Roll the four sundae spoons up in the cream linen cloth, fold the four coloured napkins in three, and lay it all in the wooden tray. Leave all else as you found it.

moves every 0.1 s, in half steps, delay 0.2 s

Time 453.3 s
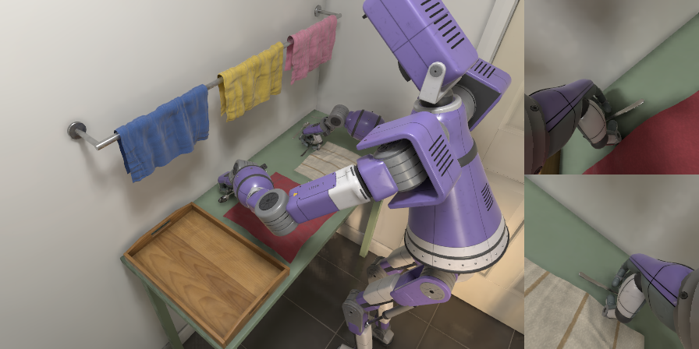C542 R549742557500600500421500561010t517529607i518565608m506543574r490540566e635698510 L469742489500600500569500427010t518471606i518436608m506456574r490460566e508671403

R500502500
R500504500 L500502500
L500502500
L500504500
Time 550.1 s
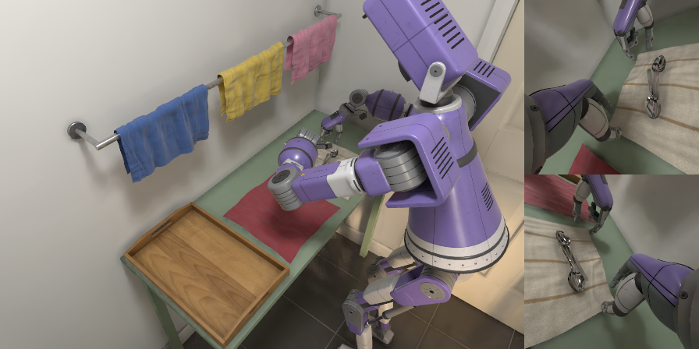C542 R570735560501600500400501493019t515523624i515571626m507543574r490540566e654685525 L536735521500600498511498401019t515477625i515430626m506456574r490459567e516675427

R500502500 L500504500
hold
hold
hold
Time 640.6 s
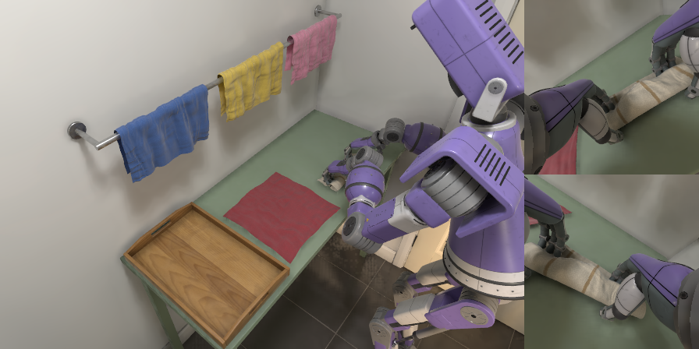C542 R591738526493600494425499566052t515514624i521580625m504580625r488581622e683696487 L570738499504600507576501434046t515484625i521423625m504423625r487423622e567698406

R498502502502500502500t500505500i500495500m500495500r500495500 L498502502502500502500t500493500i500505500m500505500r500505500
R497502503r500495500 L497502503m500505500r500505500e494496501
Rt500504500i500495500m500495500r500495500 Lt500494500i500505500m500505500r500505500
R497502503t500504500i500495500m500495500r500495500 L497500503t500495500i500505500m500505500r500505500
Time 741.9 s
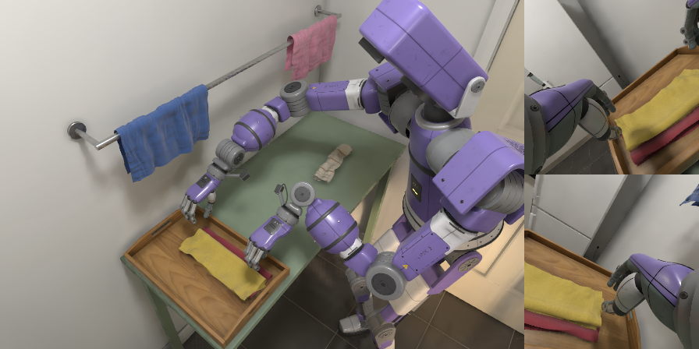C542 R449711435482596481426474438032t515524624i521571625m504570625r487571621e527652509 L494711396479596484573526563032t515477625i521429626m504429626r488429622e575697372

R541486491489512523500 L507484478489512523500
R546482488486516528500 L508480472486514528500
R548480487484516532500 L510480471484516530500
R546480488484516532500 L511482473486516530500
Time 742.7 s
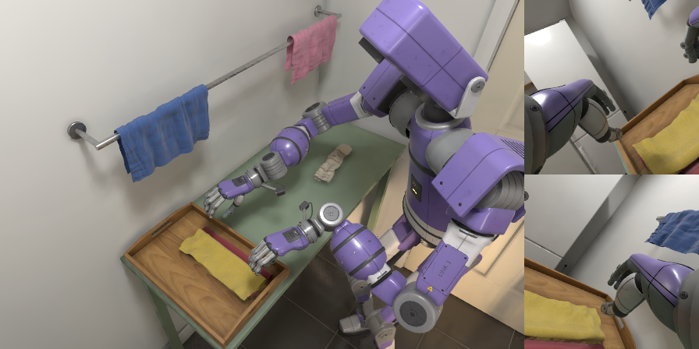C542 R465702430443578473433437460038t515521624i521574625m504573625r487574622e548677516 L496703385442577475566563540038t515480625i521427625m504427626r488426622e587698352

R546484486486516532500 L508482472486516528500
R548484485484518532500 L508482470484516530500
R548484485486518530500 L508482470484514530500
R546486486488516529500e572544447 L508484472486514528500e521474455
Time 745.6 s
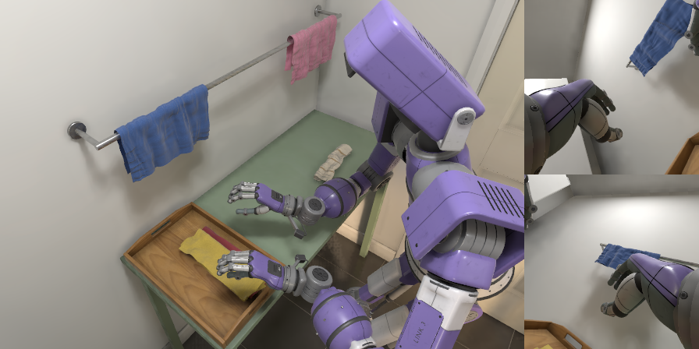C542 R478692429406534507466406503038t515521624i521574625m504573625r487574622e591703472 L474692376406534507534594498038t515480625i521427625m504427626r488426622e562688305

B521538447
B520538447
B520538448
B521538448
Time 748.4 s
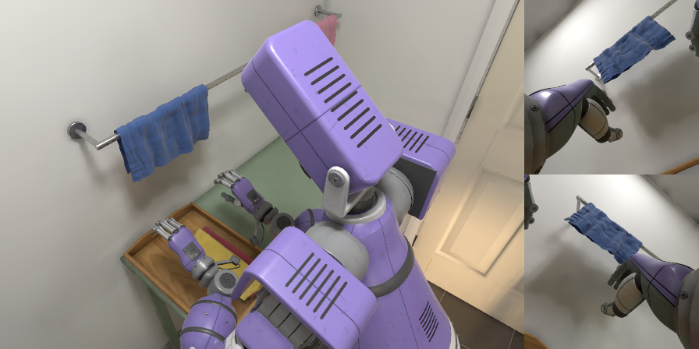C542 R466691446427531560476405519038t515521624i521574625m504573625r487574622e583703416 L433691405427531560524595481038t515480625i521427625m504427626r488426622e462688297

R489476517520502524500 L489470515520502524500
R489474517522502526500 L487468517522502526500
R489474515522500526500 L487468517522500526500
R489472517522500526500 L487466517522500526500
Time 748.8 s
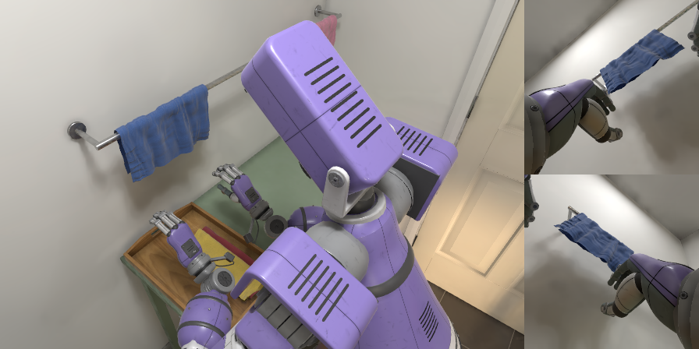C542 R464685449424511564492401507038t515521624i521574625m504573625r487574622e579702421 L431684408424511564509599493038t515480625i521427625m504427626r488426622e462689301

R490472519520502524500 L487466517520502526500
R489474517520502524500 L487468517520502526500
R487474517522500526500 L487468517522500524500
R487474517522500526500 L487468517522500524500
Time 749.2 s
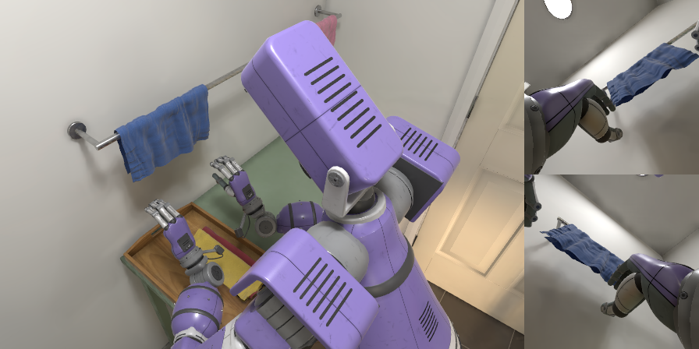C542 R462678453425485564511401490038t515521624i521574625m504573625r487574622e571700427 L428676412424485564489599510038t515480625i521427625m504427626r488426622e460689310

R488472519520502524500 L487466517520500526500
R487472517520502524500 L485466518520502526500
R487474517522500524500 L485468518520502524500
R489478515519500520500 L489472515519500520500
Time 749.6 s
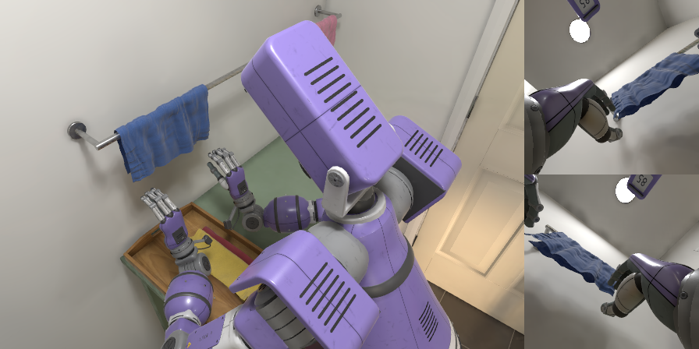C542 R460672457430461560530408475038t515521624i521574625m504573625r487574622e560697430 L425668415430461560470592525038t515480625i521427625m504427626r488426622e458688320

R491480514514500517500 L491476514516500517500
R494484510509500512500 L494482510511500512500
R497492505506500507500 L495490505506500507500
R498496502
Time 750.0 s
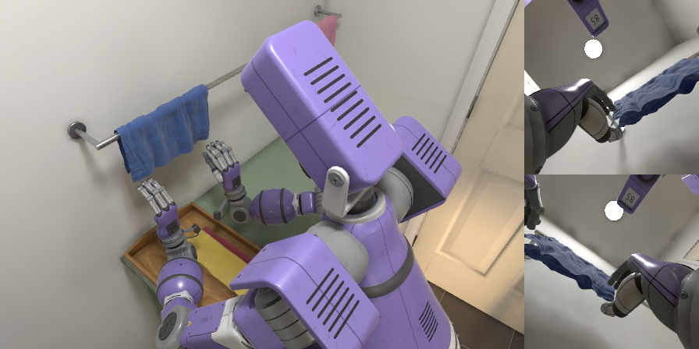C542 R458666460437444554543417463038t515521624i521574625m504573625r487574622e548693433 L423661418438443554457582537038t515480625i521427625m504427626r488426622e457685332

hold
hold
hold
R497500503500502502500 L498498500500500502500
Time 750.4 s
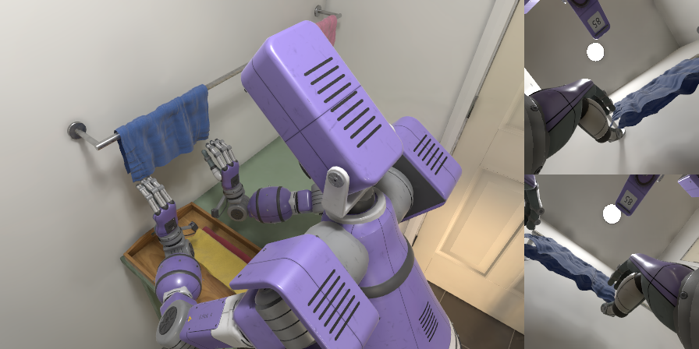C542 R458665460438441553544419462038t515521624i521574625m504573625r487574622e545691433 L423660419439441553456581538038t515480625i521427625m504427626r488426622e457684335

R493498506 L497496503502500502500
R486492509503500503500 L495492505503500503500
R485490514505500505500 L495488507503500505500
R485486514505500505500 L495486507505500505500
R488484509503500503500e475480509 L495486505505500505500
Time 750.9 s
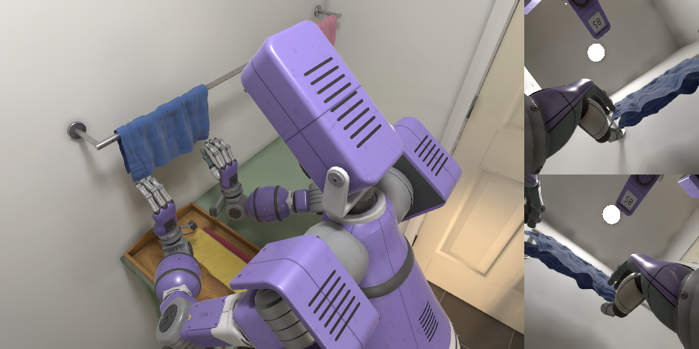C542 R456665461440440553545420461038t515521624i521574625m504573625r487574622e542690433 L422660419440440552455580539038t515480625i521427625m504427626r488426622e457684336

R493482506503500503500e486484511 L497484503
R497480505 L498480500
R498480502 L498482500500500500500
R500476500 L500478500
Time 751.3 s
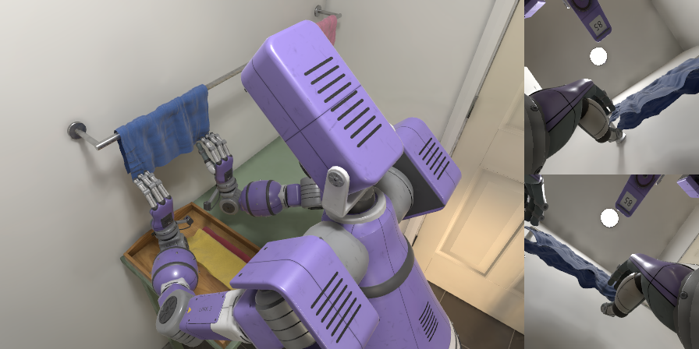C542 R454661463442436550548423458038t515521624i521574625m504573625r487574622e537686435 L421656420442436550452577542038t515480625i521427625m504427626r488426622e456682340

R500482500 L500484500
R500490500 L500490500
R500494500
R500498500
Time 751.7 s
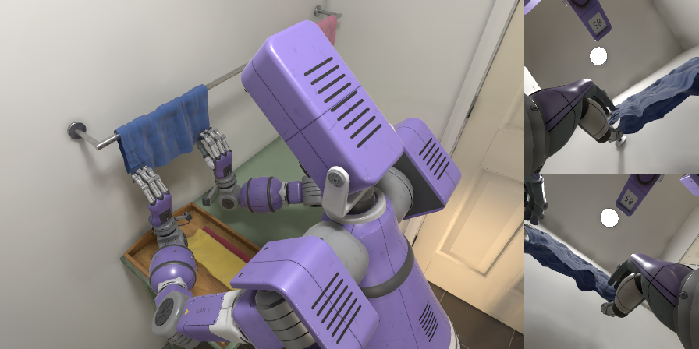C542 R454657464442436550548423458038t515521624i521574625m504573625r487574622e539686436 L421652420442436550452577542038t515480625i521427625m504427626r488426622e455681338

hold
hold
Rt500504500i500497500m500497500r500497500 Lt500496500i500503500m500504500r500503500
Rt500506500i500495500m500495500r500495500 Lt500493500i500505500m500506500r500505500
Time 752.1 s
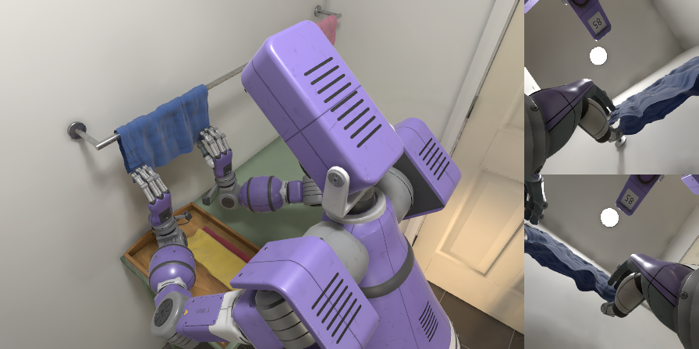C542 R454656464442436550548423458038t515521624i521574625m504573625r487574622e539686437 L421651420442436550452577542038t515480625i521427625m504427626r488426622e455681338

Rt500506500i500495500m500495500r500495500 Li500505500m500506500r500506500
Rt500505500i500495500m500495500r500495500 Lt500495500i500505500m500506500r500506500
Rt500504500i500495500m500495500r500495500 Lt500495500i500505500m500506500r500506500
Rt500504500i500495500m500495500r500495500 Lt500495500i500505500m500506500r500506500
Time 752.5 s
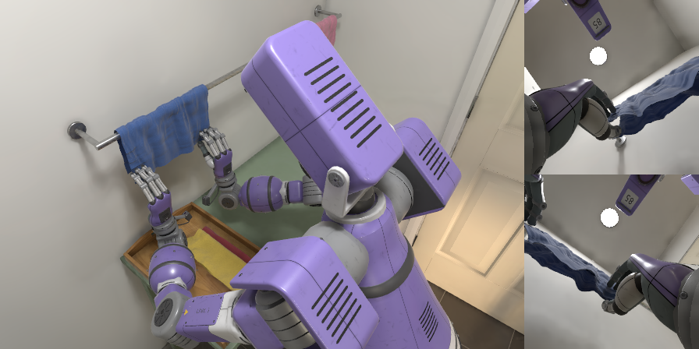C542 R454656464442436550548423458027t515526624i521568625m504568625r487569621e539686437 L421652420442436550452577542026t515473625i521432625m504433626r488432622e455681338

Rt500504500i500494500m500495500r500495500 Lt500495500i500505500m500506500r500506500
Rt500504500i500494500m500495500r500495500 Lt500495500i500505500m500506500r500506500
Rt500505500i500494500m500495500r500495500 Lt500495500i500505500m500506500r500506500
Rt500505500i500494500m500494500r500495500 Lt500495500i500505500m500506500r500506500
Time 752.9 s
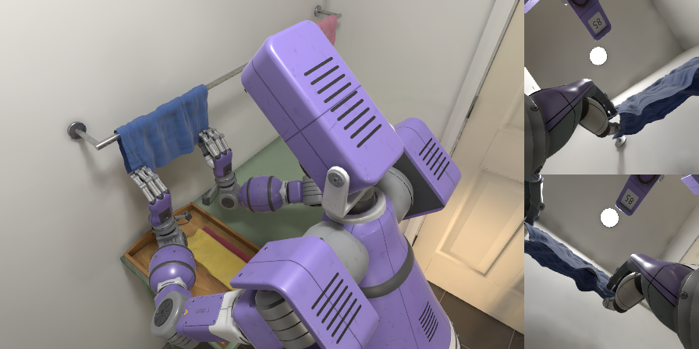C542 R454656464442436550548423458015t515531625i521562626m504562626r487562622e539686437 L421652420442436550452577542013t515467625i521438625m504441626r488440622e455681338

Rt500505500i500494500m500494500r500495500 Lt500495500i500506500m500506500r500506500
Rt500505500i500494500m500494500r500495500 Lt500495500i500506500m500506500r500506500
Rt500505500i500494500m500494500r500495500 Lt500494500i500506500m500506500r500506499
Rt500505500i500493499m500494500r500495500 Lt500493499i500507499m500505499r500505499
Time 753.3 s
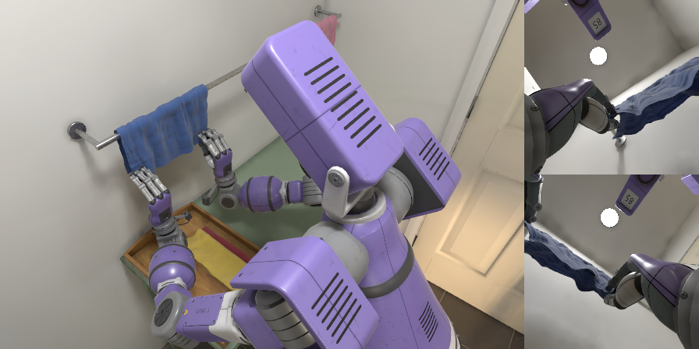C542 R454656464442436550548423458002t515537625i521554626m504555626r487556622e539686436 L421652420442436550452577542000t515461625i521445626m504448626r488447622e455681338

Rt500506499m500494499r500495500 Lt500492499i500507498
Rt500507499r500495500 Lt500492497m501504498
Rt500507498m501498499 Lt501486495i499508497m501505497
Rt501512496i499492497m501496498 Lt502481493i498510496m501507496
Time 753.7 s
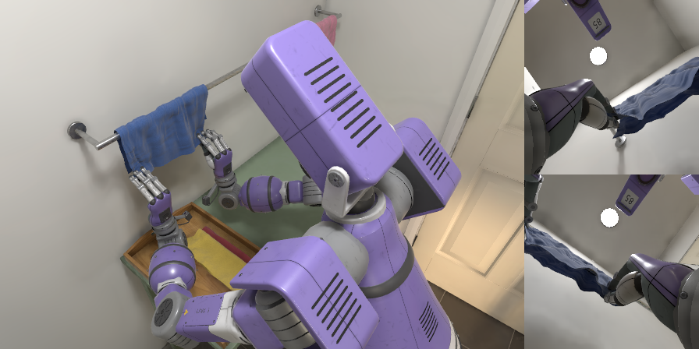C542 R454656464442436550548423458000t515539625i522551626m503549626r487550622e539686437 L421652420442436550452577542000t514461626i522449626m503451627r488453621e455681338

Rt502517493i498489496m501494497
Rt502518493i498489496 Lt502481493i499510496
hold
hold
hold
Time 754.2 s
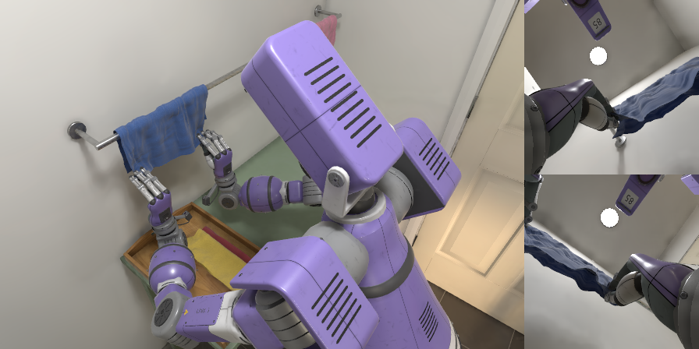C542 R454656464442436550548423458000t515540625i521550626m504548626r487547622e539686437 L421652420442436550452577542000t514461625i521449626m503451627r488453621e455681338

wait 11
R503498497498500498500 L502500498498500498500
R507498494495500495500 L505500495494500493500
R514498491489500488500 L510500490491500488500
R522496487484500483500 L515500484486500483500
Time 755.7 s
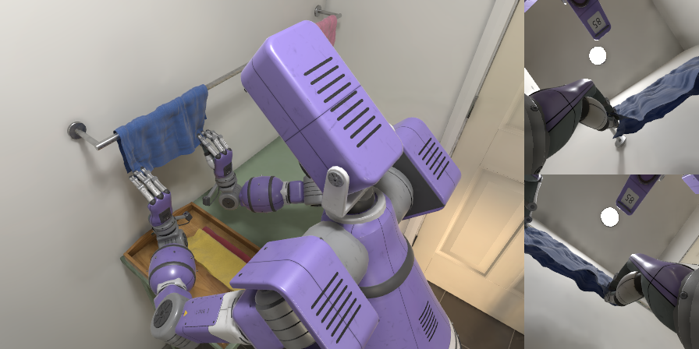C542 R454656463441437551547422459000t515540625i521550626m504548626r487547622e540686437 L421652420441437551452578541000t514460625i522450626m503451627r488453621e454681337

R525494482483500479500 L519498482481500480500
R526494480481500478500 L520498481481500478500
R526494480480500476500 L520498481481500478500
R528494480480500476500 L519500482478500476500
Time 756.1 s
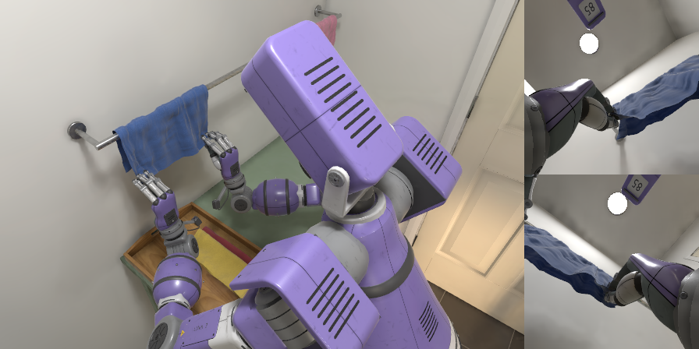C542 R458655461434452558536412468000t515540625i521550626m504548626r487547622e552691438 L424652417434452557464588531000t514460625i522450626m503451627r488453621e454683326

R526492480481500478500 L518500480480500476500e501498447
R526492480481498478500 L518498480481500478500
R524492480481498478500 L519498482481500478500
R525492482481500478500t502517494 L519498484481500478500
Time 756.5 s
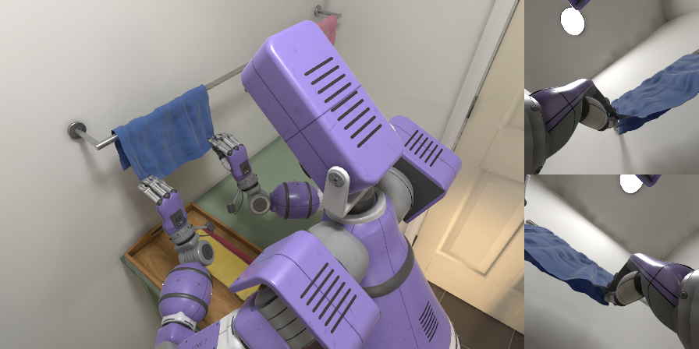C542 R463655456427474564519403483000t515540625i521550626m504548626r487547622e567694436 L428653413427474563481597517000t514460625i522450626m503451627r488453621e454684313

R525492482481500480500 L517500484481500478500
R521494483484500481500 L515500484484500481500
R514496489489500486500 L512500489489500486500
R508498492494500491500 L507498494492500492500
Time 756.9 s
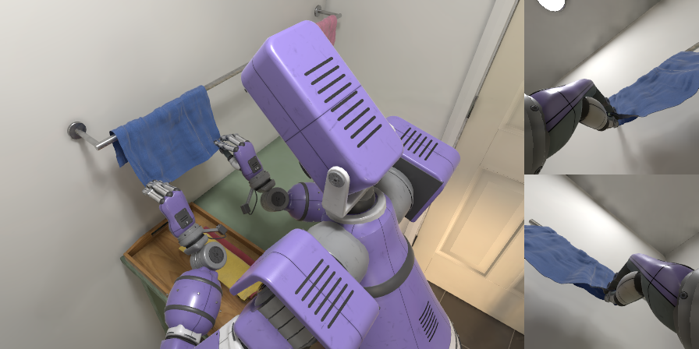C542 R469654452424496565503400497000t515540625i521550626m504549626r487547622e577697432 L432653409424496565497600502000t514460625i522450626m503451627r488453621e456684305

hold
L500500500
hold
hold
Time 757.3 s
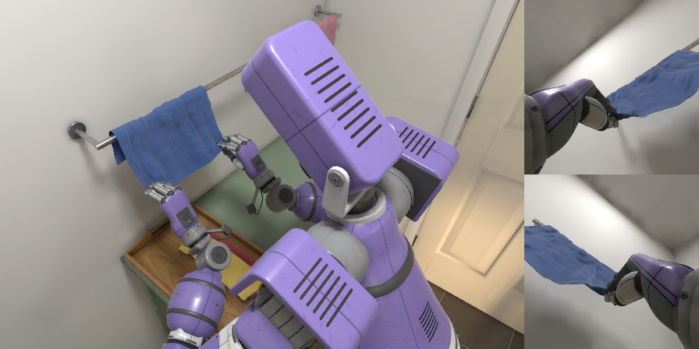C542 R470654451424503565497400502000t515540625i521550626m504549626r487547622e579698430 L433653408424504565503600497000t514460625i522449626m503451627r488453621e456684302

hold
B497500500
B487500500
B472500500
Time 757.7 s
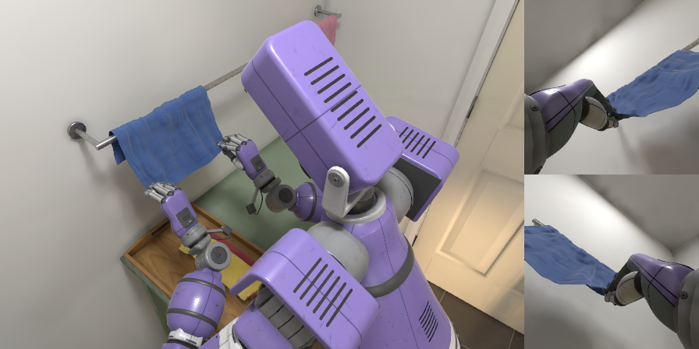C542 R470654451424503565497400502000t515540625i521550626m504549626r487547622e579698430 L433654408424504565503600497000t514460625i522449626m503451627r488453621e456684302

B458500501
B447500501
B443500500
B445500500
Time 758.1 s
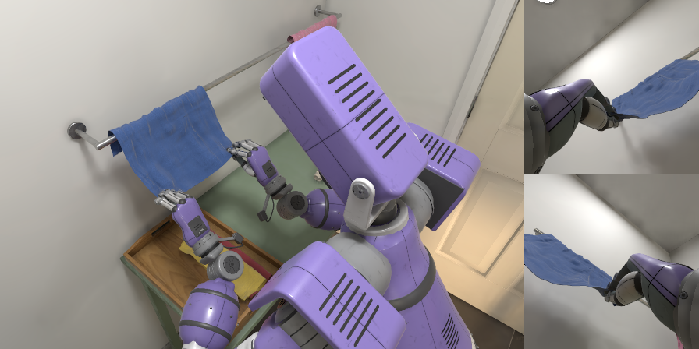C542 R480654442424503565497400502000t515540625i521550626m504549626r487547622e588698423 L443654400424504565503600497000t514460625i522449626m503451627r488453621e464684295

B453500501
B465500501
R493504506498500498500 B478500500
hold
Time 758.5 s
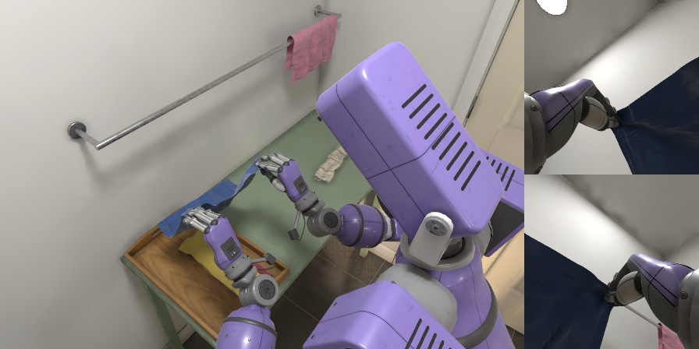C542 R498654427424503565498400501000t515540625i521550626m504549626r487547622e605698409 L462653385424503565502600498000t514460625i522450626m503451627r488453621e482684280

hold
R495502505
hold
hold
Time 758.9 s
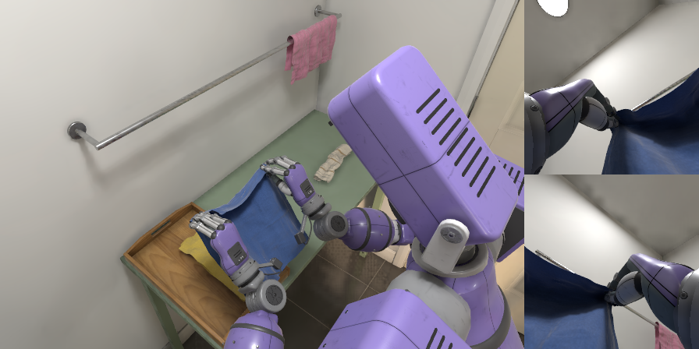C542 R500654426424504565497400502000t515540625i521550626m504549626r487547622e610698405 L463654383424504565503600497000t514459625i522449626m503451627r488453621e487684277

hold
hold
hold
hold
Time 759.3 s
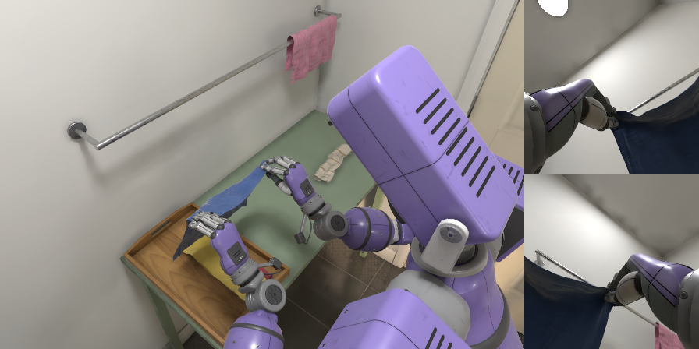C542 R501654426424504565497400502000t515540625i521550626m504549626r487547622e610698405 L464653383424504565503600497000t514459625i522449626m503451627r488453621e486684277

hold
hold
hold
hold
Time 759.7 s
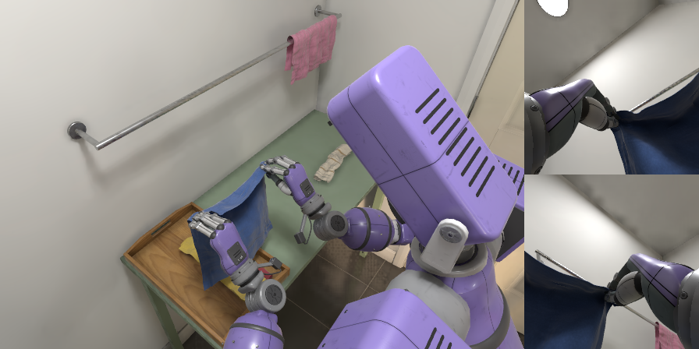C542 R501654426424504565497400502000t515540625i521550626m504549626r487547622e610698405 L464653383424504565503600497000t514459625i522449626m503451627r488453621e487684277

hold
hold
hold
hold
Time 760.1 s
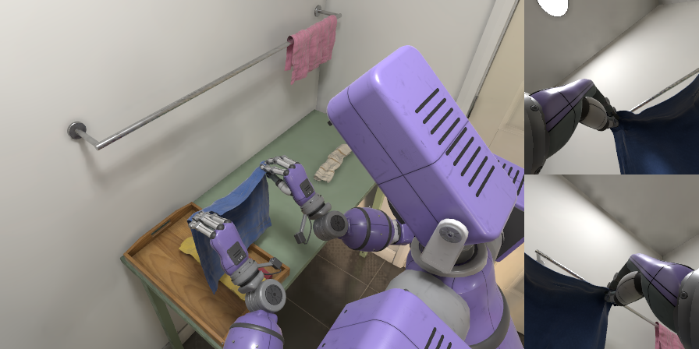C542 R501654426424504565497400502000t515540625i521550626m504549626r487547622e610698405 L464653383424504565503600497000t514459625i522449626m503451627r488453621e487684277

hold
hold
hold
hold
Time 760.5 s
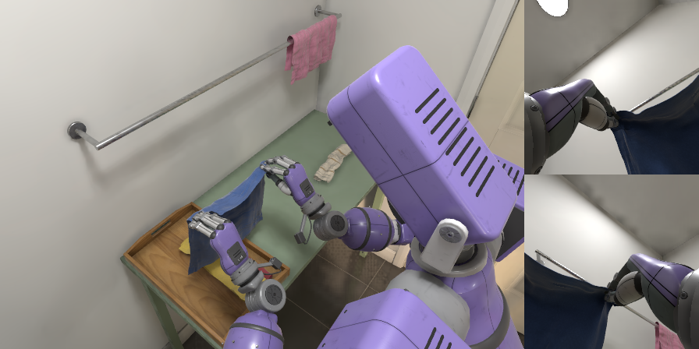C542 R501654426424504565497400502000t515540625i521550626m504549626r487547622e610698405 L464653383424504565503600497000t514459625i522449626m503451627r488453621e487684277

hold
hold
hold
hold
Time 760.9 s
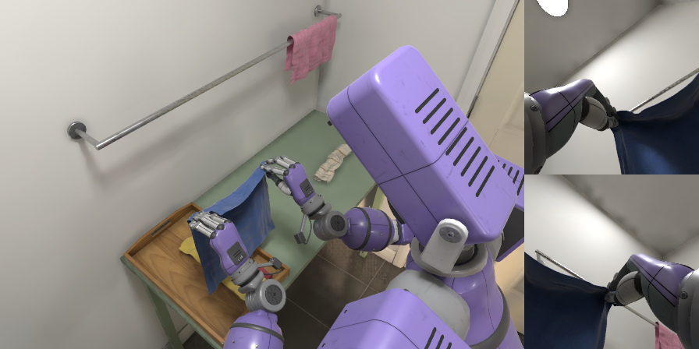C542 R501654426424504565497400502000t515540625i521550626m504549626r487547622e610698405 L464653383424504565503600497000t514459625i522449626m503451627r488453621e487684277

hold
hold
B500499501
B501497505
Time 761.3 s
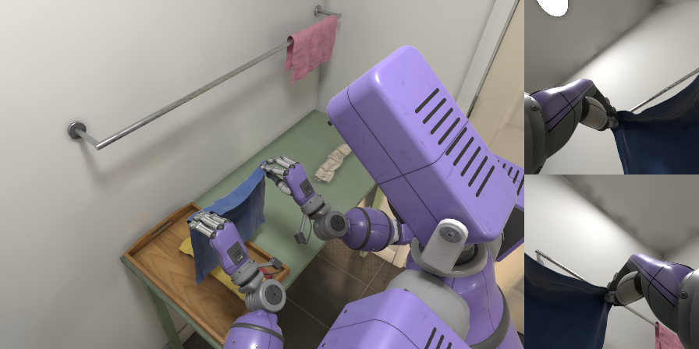C542 R501654426424504565497400502000t515540625i521550626m504549626r487547622e610698405 L464653383424504565503600497000t514459625i522449626m503451627r488453621e487684277

B501494510
B501490517
B501486523
B502482529
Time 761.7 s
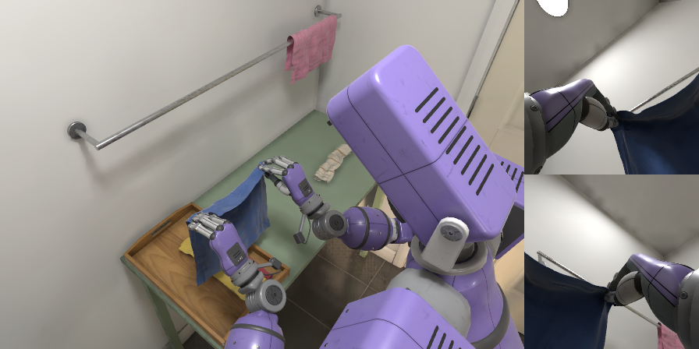C542 R499654426423504563497400502000t515540625i521550626m504549626r487547622e609698407 L463654382423504564503600497000t514459625i522449626m503451627r488453621e488684277

B503478535
B503475539
B503472545
B504470549
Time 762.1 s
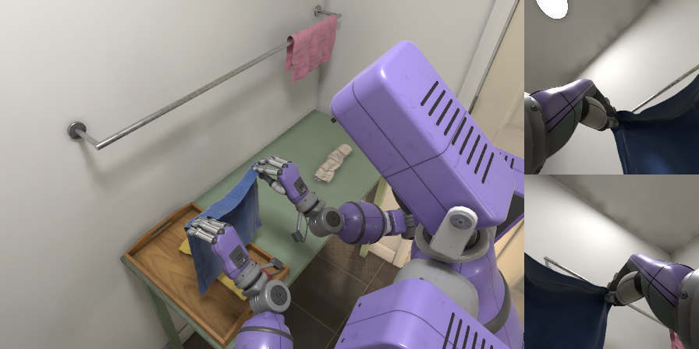C542 R494654425417504556497400502000t515540625i521550626m504549626r487547622e606698415 L463653378417504556503600498000t514460625i522449626m503451627r488453621e496684275

B504468551
B505465556
B505465558
B505463561
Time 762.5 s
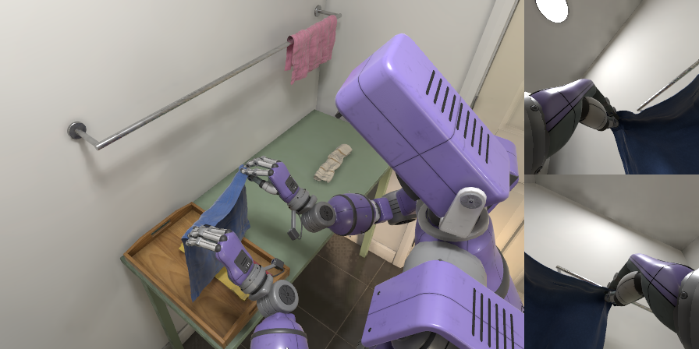C542 R487654423410504543497400501000t515540625i521550626m504549626r487547622e599698429 L463653372410504543503600498000t514460625i522449626m503451627r488453621e511684275

B505462562
B505461562
B505462562
B506462562
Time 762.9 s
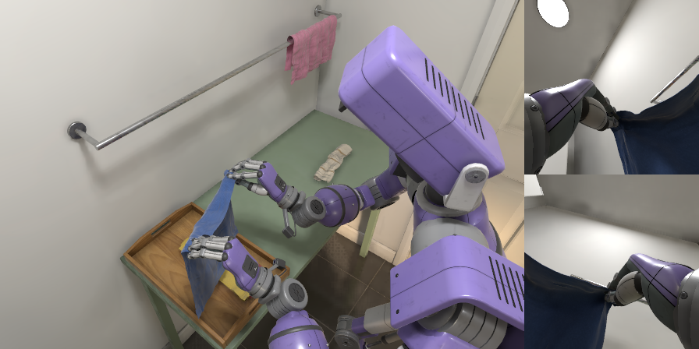C542 R479654418403504526496400501000t515540625i521550626m504549626r487547622e587698445 L464653364404504526503600499000t514459625i522449626m503451627r488453621e528684277

B506462561
B505464558
B504466556
B504468553
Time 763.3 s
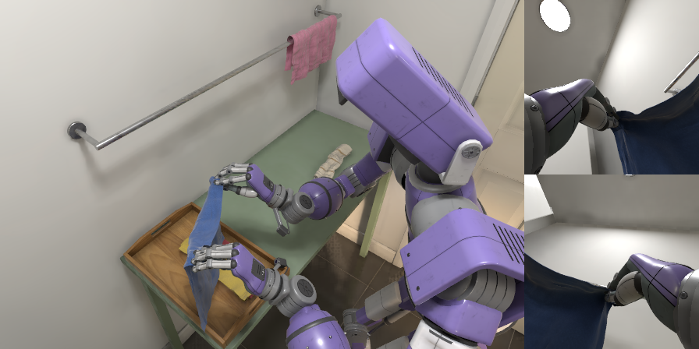C542 R471654413400504508496400500000t515540625i521550626m504549626r487547622e573698459 L466653357400504508504600499000t514459625i522449626m503451627r488453621e546683283

B504469550
B504471546
B503474541
B502478535
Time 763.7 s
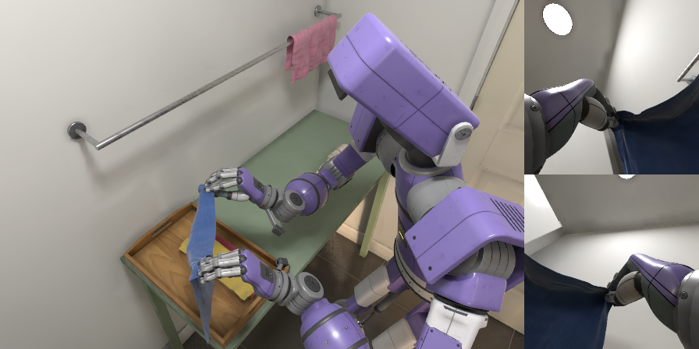C542 R465654406400504492496400500000t514540625i521550626m504549626r487547622e558698468 L470653350400504492504600500000t514459625i522449626m503451627r488453621e560684291

B502482530
B502485525
B501489519
B501493512
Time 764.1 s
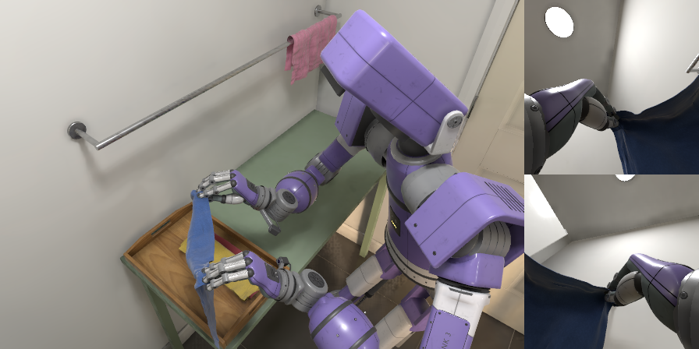C542 R462654402402504481496400499000t514540625i521550626m504549626r487547622e548698474 L472653347402504482504600500000t515459625i522449626m503451627r488453621e569684297

B500497505
hold
hold
hold
